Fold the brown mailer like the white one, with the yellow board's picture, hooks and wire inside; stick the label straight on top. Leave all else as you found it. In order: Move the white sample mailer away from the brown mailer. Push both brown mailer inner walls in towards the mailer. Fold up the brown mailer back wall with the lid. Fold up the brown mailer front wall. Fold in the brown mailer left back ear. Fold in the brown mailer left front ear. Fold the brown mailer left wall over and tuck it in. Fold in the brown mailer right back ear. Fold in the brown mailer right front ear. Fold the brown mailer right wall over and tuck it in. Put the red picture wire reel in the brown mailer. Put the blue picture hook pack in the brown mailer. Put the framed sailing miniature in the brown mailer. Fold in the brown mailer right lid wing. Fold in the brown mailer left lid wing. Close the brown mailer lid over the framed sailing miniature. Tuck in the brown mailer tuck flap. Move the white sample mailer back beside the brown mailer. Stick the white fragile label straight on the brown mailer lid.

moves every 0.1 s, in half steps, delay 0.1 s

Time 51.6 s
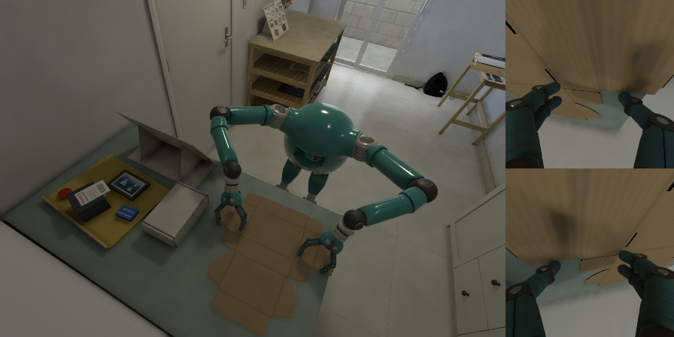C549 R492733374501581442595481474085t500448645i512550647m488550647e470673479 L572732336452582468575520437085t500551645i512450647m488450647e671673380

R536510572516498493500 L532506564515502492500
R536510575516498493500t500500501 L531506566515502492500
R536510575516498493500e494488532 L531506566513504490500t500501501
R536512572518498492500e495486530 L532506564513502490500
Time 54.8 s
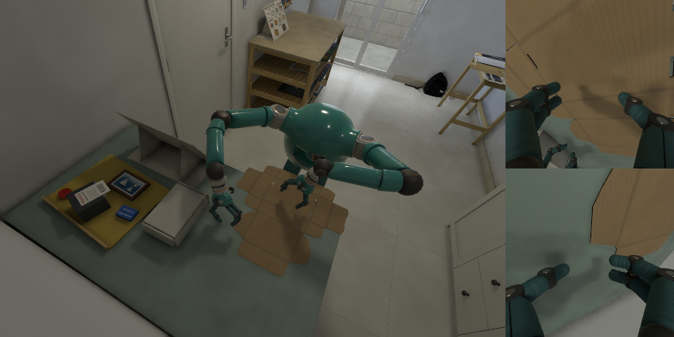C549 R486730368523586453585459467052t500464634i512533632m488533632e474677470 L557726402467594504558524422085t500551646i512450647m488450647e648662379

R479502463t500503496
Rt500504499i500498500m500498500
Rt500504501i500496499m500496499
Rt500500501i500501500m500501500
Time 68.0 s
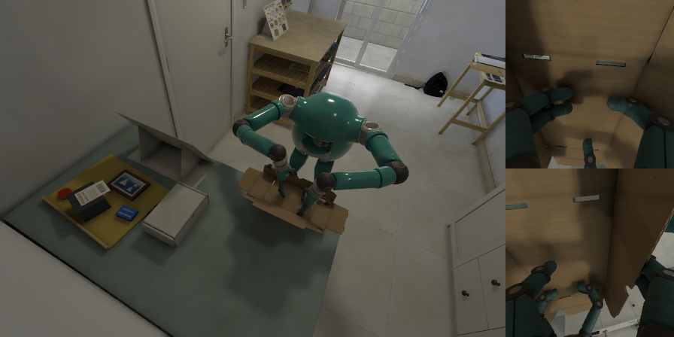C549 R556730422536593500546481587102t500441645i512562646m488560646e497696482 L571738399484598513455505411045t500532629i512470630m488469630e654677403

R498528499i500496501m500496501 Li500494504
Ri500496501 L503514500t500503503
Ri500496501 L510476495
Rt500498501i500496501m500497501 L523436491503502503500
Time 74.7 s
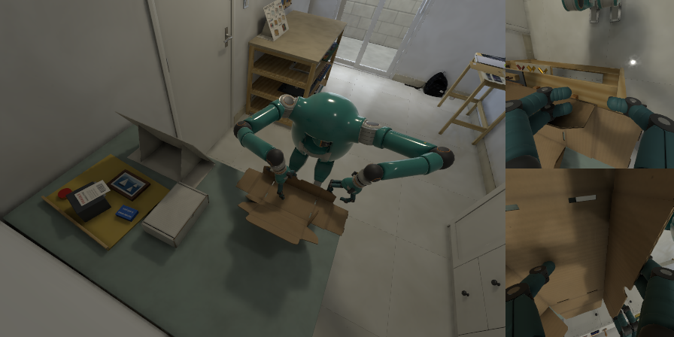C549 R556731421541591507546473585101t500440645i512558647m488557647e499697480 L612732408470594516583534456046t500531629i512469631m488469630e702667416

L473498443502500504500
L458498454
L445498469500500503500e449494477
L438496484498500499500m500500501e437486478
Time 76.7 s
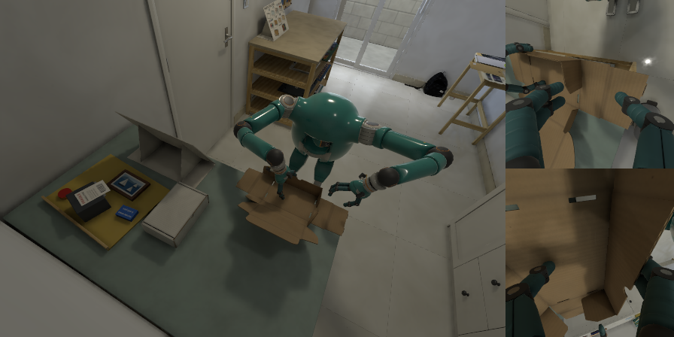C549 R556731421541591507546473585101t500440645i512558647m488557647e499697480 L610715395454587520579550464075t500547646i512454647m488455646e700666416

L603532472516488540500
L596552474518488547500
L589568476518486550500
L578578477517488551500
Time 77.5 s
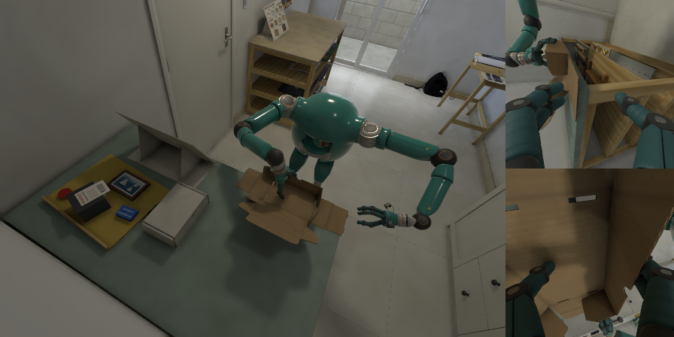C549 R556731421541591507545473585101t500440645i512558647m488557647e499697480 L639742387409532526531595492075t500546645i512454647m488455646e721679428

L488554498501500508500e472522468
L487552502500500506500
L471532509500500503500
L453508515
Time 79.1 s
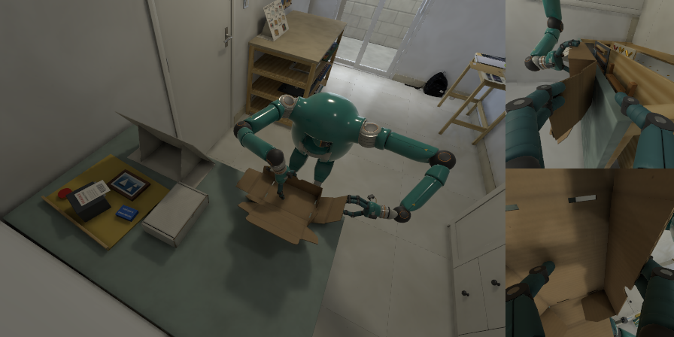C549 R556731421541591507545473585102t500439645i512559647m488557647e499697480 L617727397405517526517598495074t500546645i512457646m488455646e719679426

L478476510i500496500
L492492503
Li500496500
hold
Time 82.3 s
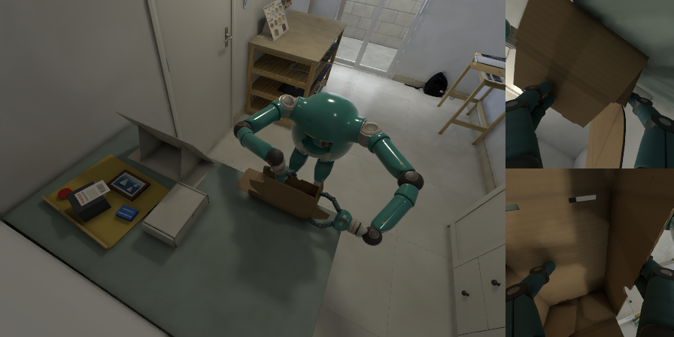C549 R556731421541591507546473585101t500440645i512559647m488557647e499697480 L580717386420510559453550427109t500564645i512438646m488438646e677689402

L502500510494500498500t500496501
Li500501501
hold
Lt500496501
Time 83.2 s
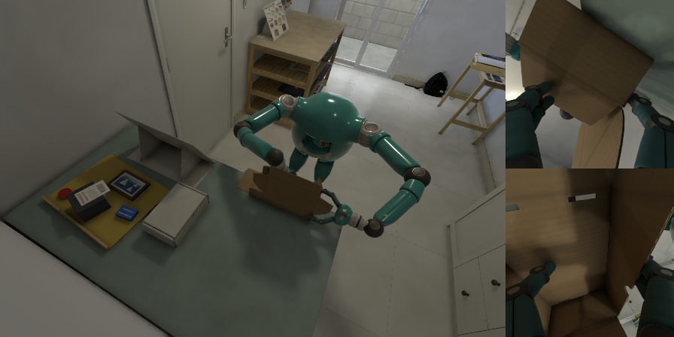C549 R556731421541591507545473585101t500441645i512559647m488558647e498697480 L581717390418520554460548422108t500563645i512438647m488439646e682684404

Rm500498500 L488508514477496481500e505456510
L491508511474500481500t500495501
L492510509474502481500
L494512508473502482500
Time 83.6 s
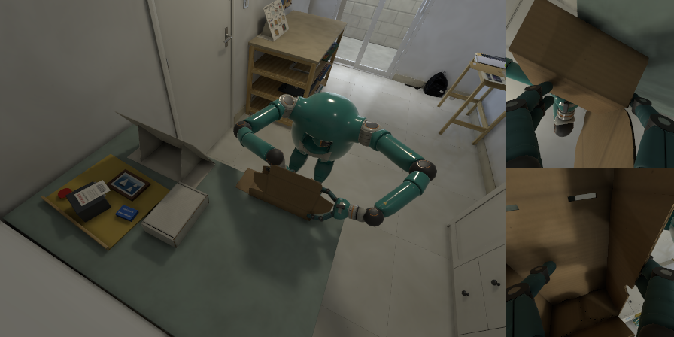C549 R556731421541591507545473585100t500441645i512559647m488558646e498697480 L579718392422541547467537413107t500563645i512439646m488439646e684674406

L496514507472504484500
L498516506470504485500
L499514504479504490500
hold
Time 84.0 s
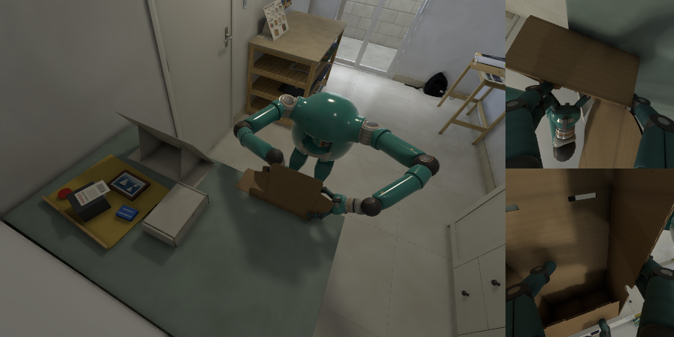C549 R556731421541591507545473585100t500441645i512559647m488558646e499697480 L579720393427555540468523408106t500561646i512439647m488439646e684670407

hold
Lt500498500
hold
L500508503498500499500i500499500
L502512504498498499500t500499501
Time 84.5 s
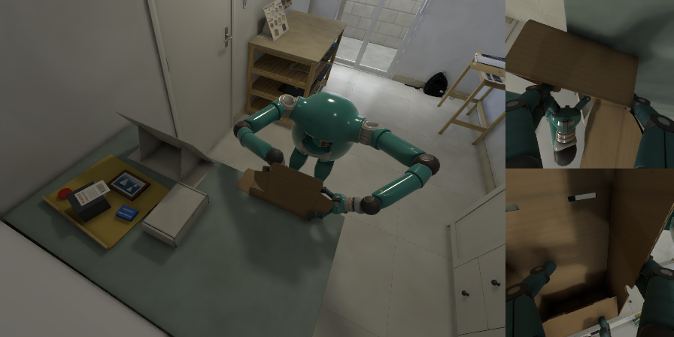C549 R556731421541591507545473585100t500441645i512559647m488558646e499697480 L579720393427556539468522408105t500561646i512440647m488439646e684669407

L502516507
L502516507501498498500
L502516504i500498500
hold
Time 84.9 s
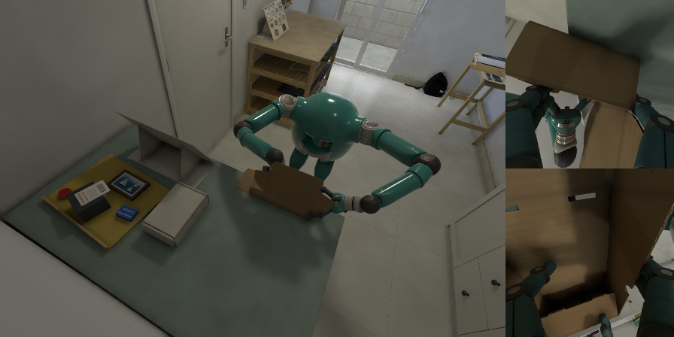C549 R556731421541591507545473585100t500441645i512559647m488558646e499697480 L579721394426556538469522407108t500564646i512440647m488439646e685669408

hold
Lt500495500
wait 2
L501514490504490495500t500498501i500496500m500498500
L501518480506476490500i500495500
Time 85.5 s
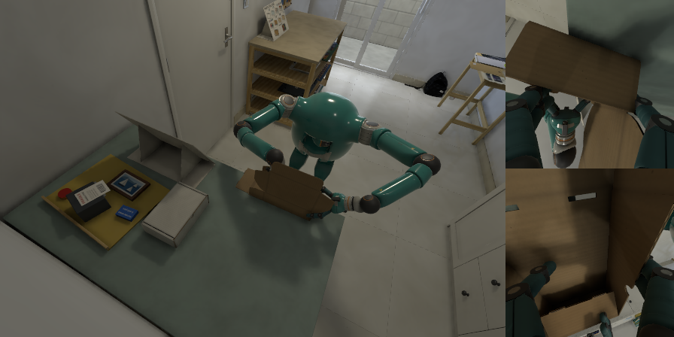C549 R556731421541591507545473585100t500441645i512559647m488558646e499697480 L579722394426556538470522407108t500564645i512439647m488439646e685669408

L511516481507462482500m500498500
L519510487504454477500i500505501m500502500
L517504496498464477500t500497500i500507502m500504501
L507500501494482479500t500490501i500513503m500508501
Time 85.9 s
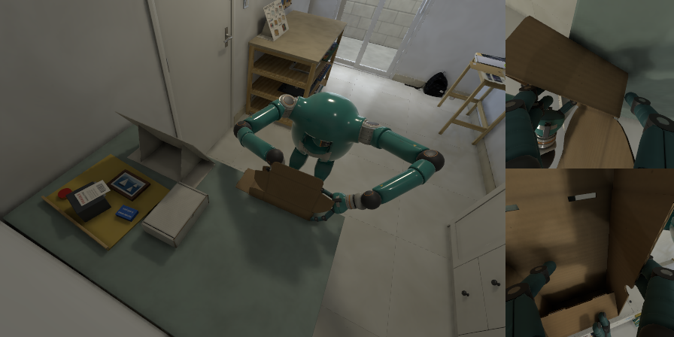C549 R556731421541591507546473585100t500441645i512559647m488558646e499697480 L581724391427565520499528404111t500562646i512431645m488438647e688661412

L502500504494492479500t500481501i500520504m500515502e488474508
L502498504494494479500t500479501i500522504m500516502
L503498503493494481500t500477499i500525503m500519501e485480505
L502498501493494481500t500484498i500523501m500514499
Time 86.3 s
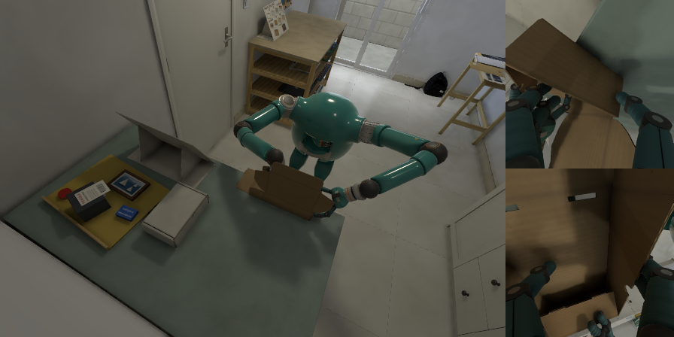C549 R556731421541591507546473585100t500441645i512559647m488558646e499697480 L582723392434574513508525403083t500545647i512439647m488451648e686657413

L502502501494494482500e483482504
L502502504494494482500t500500499i500512500m500500499
L502500504496494483500t500498498i500514498m500501498e486486504
L502500504497494485500i500513498m500502498
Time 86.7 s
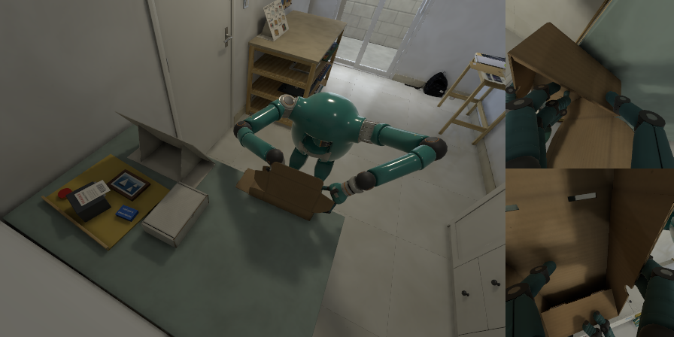C549 R556731421541591507546473585100t500441645i512559647m488558646e499697480 L583721393443582507516519403059t500533646i512450648m488464648e683652415

L503502503497494485500t500502499i500508498m500499499
L504502501496494483500t500509500i500503499m500494500e485486503
L503502503497494485500t500514501i500499500m500490501
L505502504497492485500t500508500i500501500m500495500e485490503
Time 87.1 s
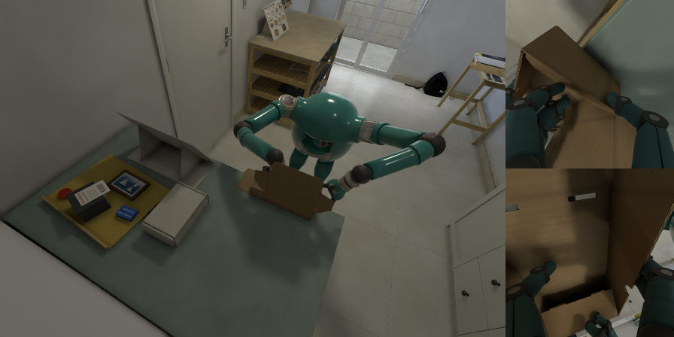C549 R556731421541591507545473585100t500441645i512559647m488558646e499697480 L583720395453588502524514404062t500538645i512456646m488461646e679649416

L505504504499490486500t500504499i500502498m500498498
L502506504500490487500t500498496i500505495m500503495e483492501
L502508504500488487500t500494499i500505500m500504499
L502508504500488487500t500487497i500511500m500509499e484496500
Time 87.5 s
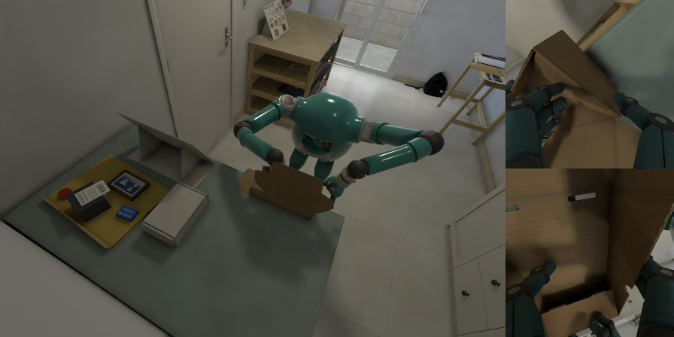C549 R556731421541591507545473585100t500441645i512559647m488558646e499697480 L584720396460592498531512406069t500543644i512456644m488459644e677647416

L503508503499486489500t500479494i500517498m500515497e486498498
L503510503501484490500t500480493i500518497m500516496e486498498
L502510504502482488500t500485494i500519496m500513496e484500497
L503512503503478490500t500495498i500515497m500505499e487506494
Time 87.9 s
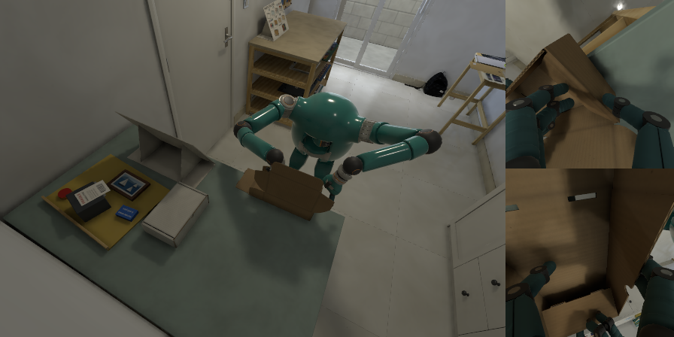C549 R556731421541591507545473585100t500441645i512559647m488558646e499697480 L584721398467594495541510409038t500523638i512464644m488473641e674646417

L503512503503476490500t500501500i500509498m500498500e488508492
L503512503502476491500t500503501i500505499m500496501e488508492
L503514503504474493500t500506502i500500499m500493501e489512491
L503512503505472491500t500510502i500496500m500492501e489512491
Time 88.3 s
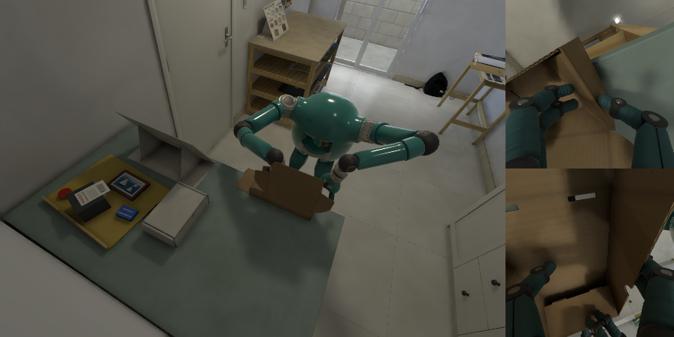C549 R556731421541591507546473585100t500441645i512559647m488558646e499697480 L585722399474596492556508418031t500521637i512471642m488476640e672647415

L505510504505470491500t500512502i500493501m500490501e488510492
L503506505505466494500t500510502i500494501m500492501e490508494
L503504505505466494500
L502504507505466494500
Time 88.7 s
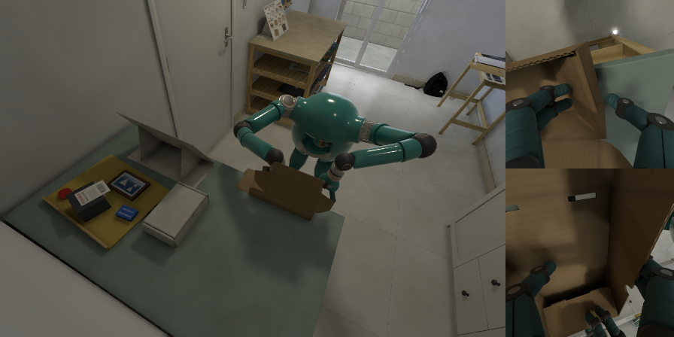C549 R556731421541591507546473585100t500441645i512559647m488558646e499697480 L586724400480598490574508433051t500533639i512464642m488466642e670649414

L502502507507464495500t500501500
L502502507507468495500
L500502503504480495500
Li500501500
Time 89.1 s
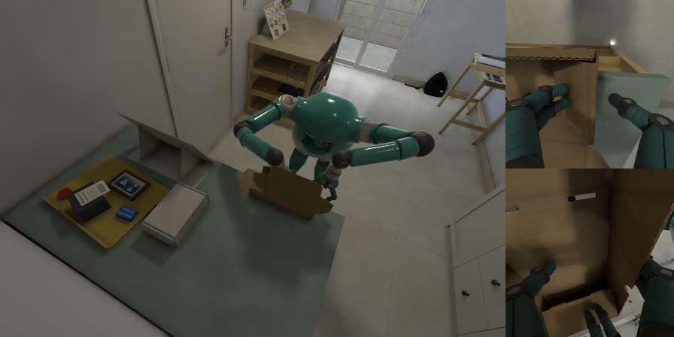C549 R556731421541591507546473585100t500441645i512559647m488558646e499697480 L587724402486599491588508454056t500536640i512462642m488464642e667647415

hold
L500502497
hold
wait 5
L497500492495524503500
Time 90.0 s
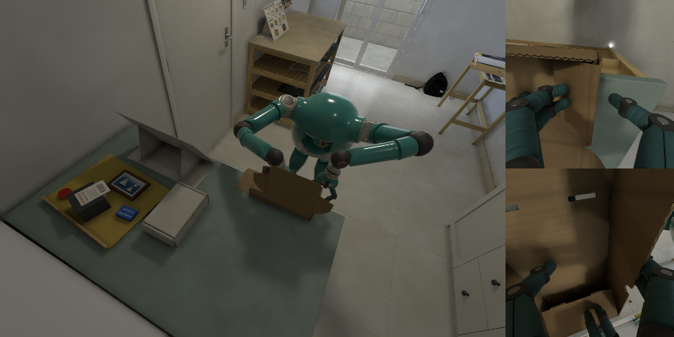C549 R556731421541591507546473585100t500441645i512559647m488558646e499697480 L587724403488599491590507456056t500536640i512462642m488464642e666647415

L496498486490546505500
L496496483490556505500
L496496483490556505500
L496494483489556507500
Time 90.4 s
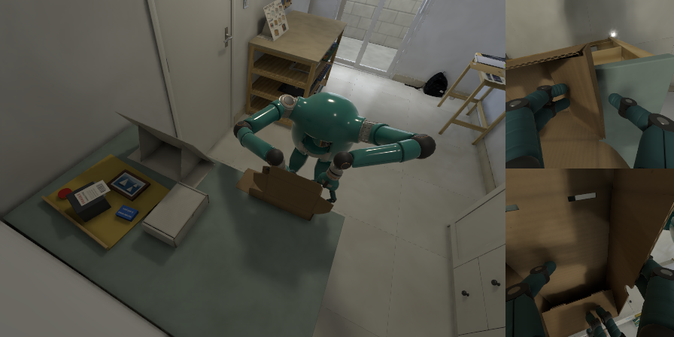C549 R556731421541591507546473585100t500441645i512559647m488558646e499697480 L586723400481598490571507430056t500536640i512461642m488464642e669649413

L496496483490552505500
L498496487495532503500t500503501i500501501m500498501
L500496494t500504499i500504494m500500494
L502500501501494498500t500500493m500501493
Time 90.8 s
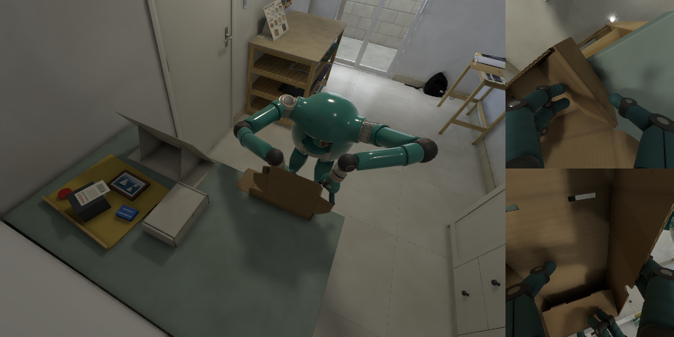C549 R556731421541591507546473585100t500441645i512559647m488558646e499697480 L585721398475596492547505412059t500537640i512459643m488463642e673653412

L502506504504482498500i500505493m500502493
L502512507504478498500i500506493m500503493e493490505
L502512507504478498500t500497496i500506494m500504495e493488505
L502510507505476497500t500494496i500506496m500504497
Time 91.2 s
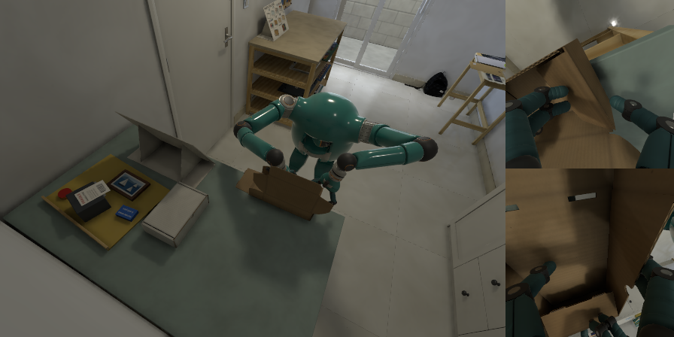C549 R556731421541591507546473585100t500441645i512559647m488558646e499697480 L585722400477597491559507420052t500535633i512466633m488468632e672651413

L503508505505474497500t500495497i500506498m500504499
L503506505505472497500i500506499m500504499
L503504505505470497500t500497500m500505500
L502504507504468495500t500499500i500505500m500505500
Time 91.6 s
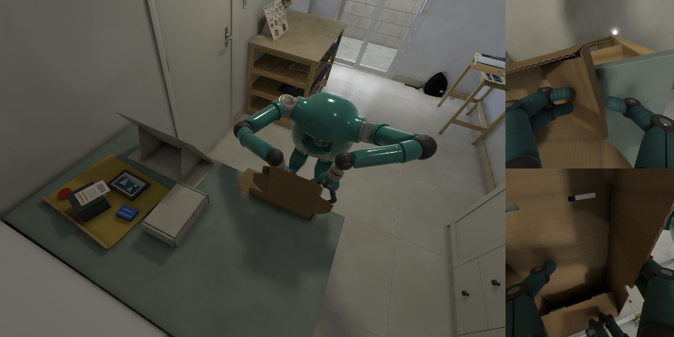C549 R556731421541591507546473585100t500441645i512559647m488558646e499697480 L586723401481598491573508432043t500530629i512470631m488472630e671650413

L502504507505468494500t500495500i500505500m500505500
L502502507507468495500t500495500i500505500m500504500
L503502505505470497500i500505500
L502502504503482497500t500497500
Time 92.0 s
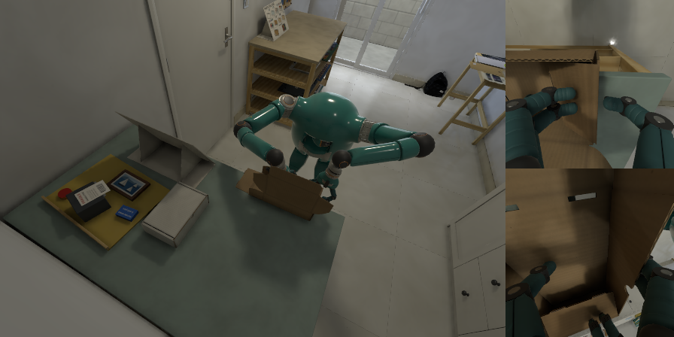C549 R556731421541591507546473585100t500441645i512559647m488558646e499697480 L587723403486599491587508452033t500526630i512475630m488477631e668648414

Lt500501499i500501500m500501499
L500504497t500496498i500505499m500505498
Lt500492496i500508497m500509497
L498504496t500491496i500509497
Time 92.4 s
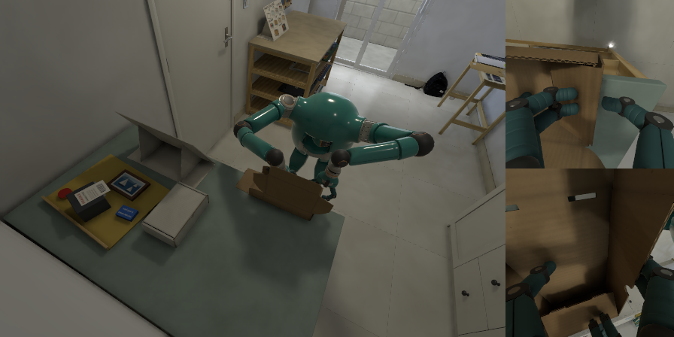C549 R556731421541591507546473585100t500441645i512559647m488558646e499697480 L587723403488599491590507457025t500521628i512477630m488482629e667647414

L493514499503502490500t500502502i500501501m500496502
L484524500506502481500t500505503
L482532493506500484500t500506503i500497503m500492503
L487534484502500494500t500503502i500497503m500495502
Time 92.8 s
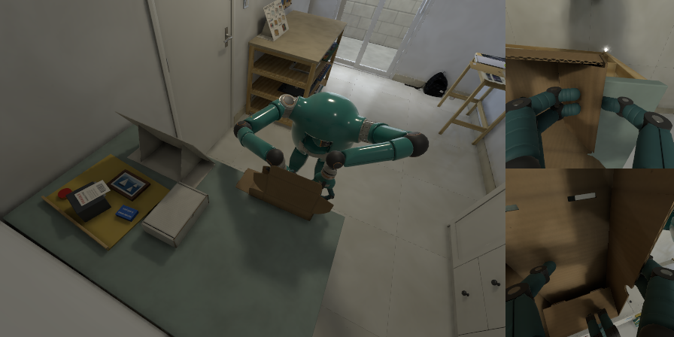C549 R556731421541591507546473585100t500441645i512559647m488558646e499697480 L585726403496600493590501456027t500523629i512480629m488480630e662648414

L490532478502500501500i500498503m500499500e485510495
L491530477502500504500e492514494
L488528477502502507500t500498499e501518490
L491528477504500511500t500495498i500503499m500503499
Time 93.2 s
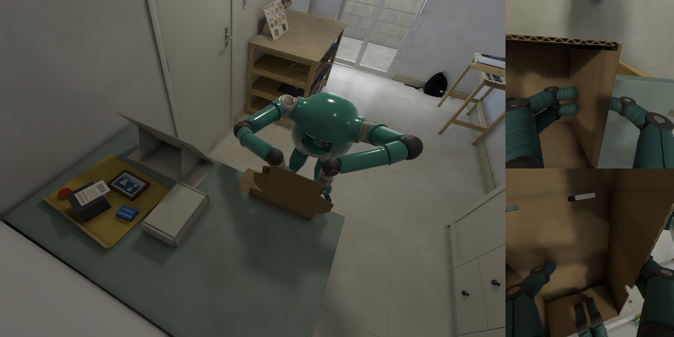C549 R556731421541591507546473585100t500441645i512559647m488558646e499697480 L583732400495600495590503456032t500525631i512476632m488477631e657651412

L495520485t500494498i500504498
L499510492i500505497m500504499
L501504496t500496499
L504504495t500496499m500503499
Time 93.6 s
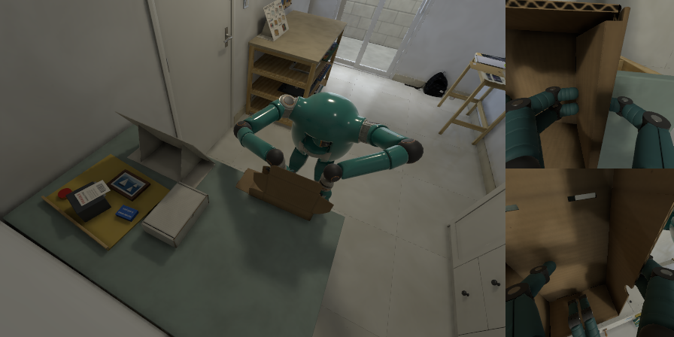C549 R556731421541591507546473585100t500441645i512559647m488558646e499697480 L583735397491600496590507456026t500521629i512479630m488479630e658654411

L504504495500500497500i500503499m500503499
L505502494t500496499i500504499m500504499
L507502495i500505499m500505498
L508504494t500496498i500506498m500506497
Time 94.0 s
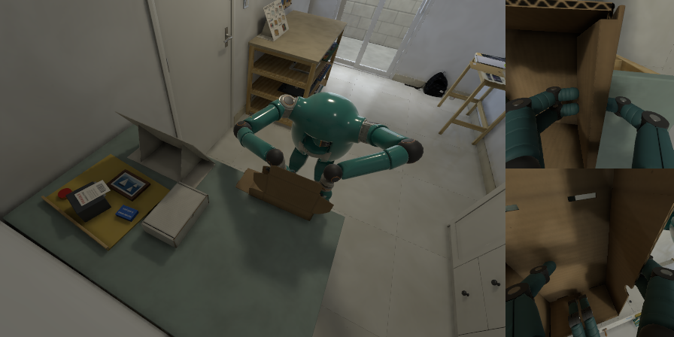C549 R556731421541591507545473585100t500441645i512559647m488558646e499697480 L583735397492600496590506456023t500519629i512479630m488479630e659654411

Lt500496498i500507497m500507497
Lt500496498i500508497m500508497
Lt500495498
Lm500509496
Lt500495498i500509497
Lt500494498m500510496
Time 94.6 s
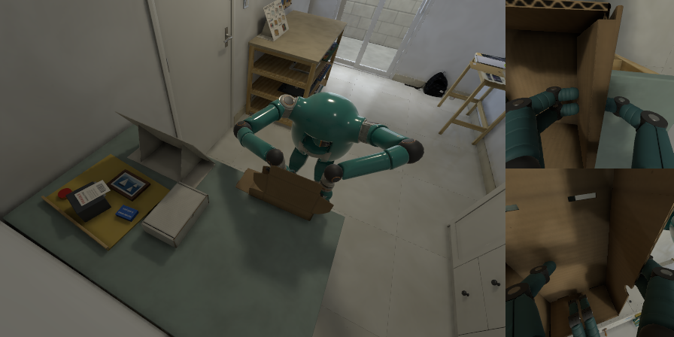C549 R556731421541591507545473585100t500441645i512559647m488558646e499697480 L584735397491600496590506456022t500518628i512479630m488479630e659654411

Lt500496498i500507497m500508497
L504506495502500504500t500499499i500503499m500503499
L504510495503500508500t500499500i500502500m500502500
L504508495502500504500t500493497i500507497m500507497
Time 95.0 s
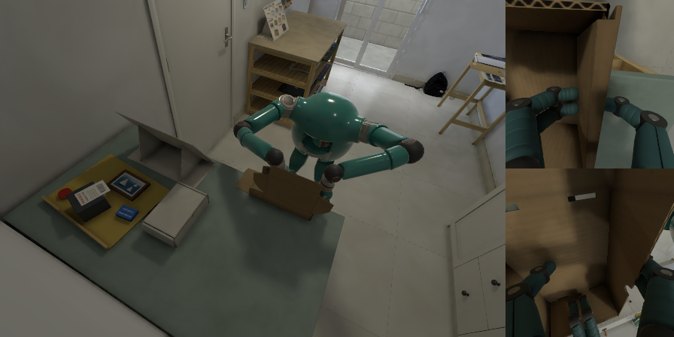C549 R556731421541591507545473585100t500441645i512559647m488558646e499697480 L584735397490599497590507456022t500517628i512479630m488479630e660654410

L504506495498500496500t500487493i500513494m500513494
L504504495498500493500t500485492i500515493m500515493
L504502495498500493500
L504502495500500494500t500486491
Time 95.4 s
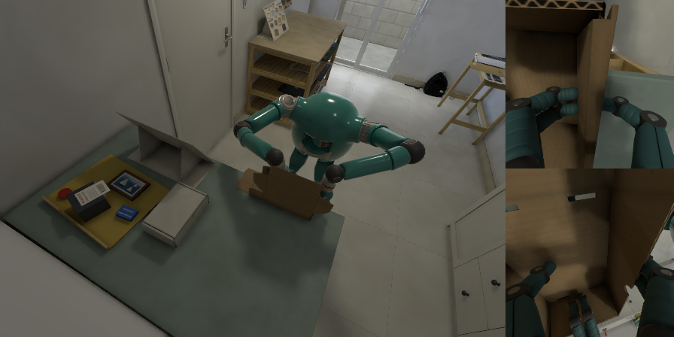C549 R556731421541591507545473585100t500441645i512559647m488558646e499697480 L584735397490599497590508456020t500516628i512479630m488479630e660654410

Lt500486491i500514494m500514494
Li500512495m500512495
hold
Lt500486491i500509496m500510496
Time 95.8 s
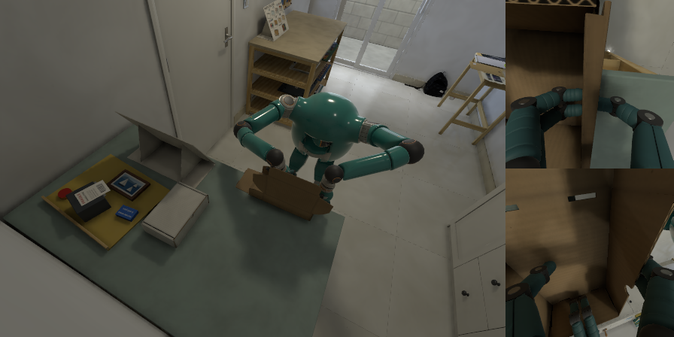C549 R556731421541591507546473585100t500441645i512559647m488558646e499697480 L585736396492600496590505456009t500512627i512486628m488486628e660654410

Lt500486492i500509497m500509497
Lm500509497
Lt500486491i500510496m500510496
Lt500485490m500511495
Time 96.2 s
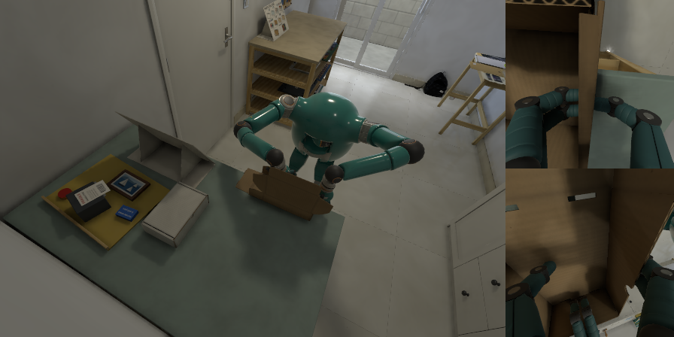C549 R556731421541591507546473585100t500441645i512559647m488558646e499697480 L585735396492600496590505456005t500510628i512489628m488489629e660654410

L494506500
L494512500i500510495
L494516500
L494522500
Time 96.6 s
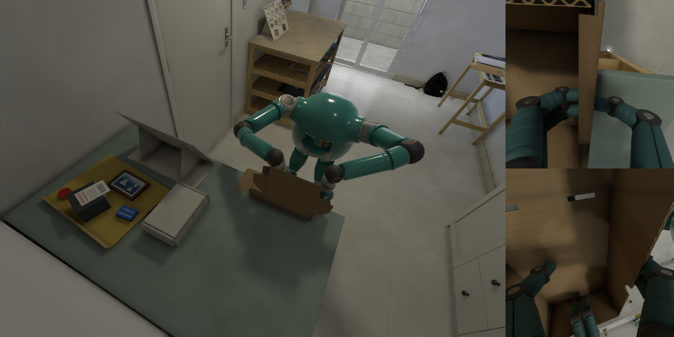C549 R556731421541591507546473585100t500441645i512559647m488558646e499697480 L585736396492600496590505456005t500510627i512489629m488489629e660654410

hold
Lt500489494i500509496m500509496
Lt500496498i500503499m500503499
L494518500t500501500i500499500m500499500
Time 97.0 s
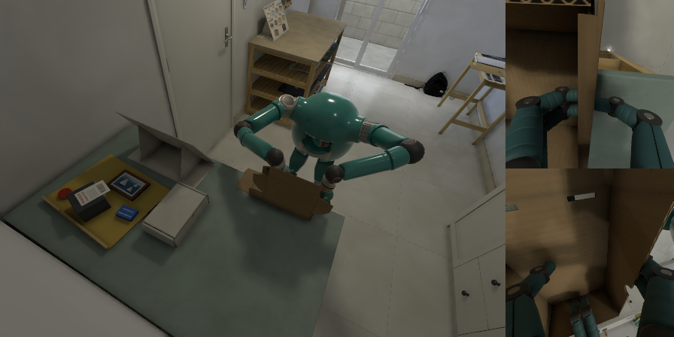C549 R556731421541591507546473585100t500440645i512559647m488558646e499697480 L585736396492600496590505456005t500511627i512489628m488489628e660654410

L496516499t500502501i500498501m500498501
L497508500t500500501
L497494500t500501500i500498500m500498500
L497486500t500503500i500496500m500496500
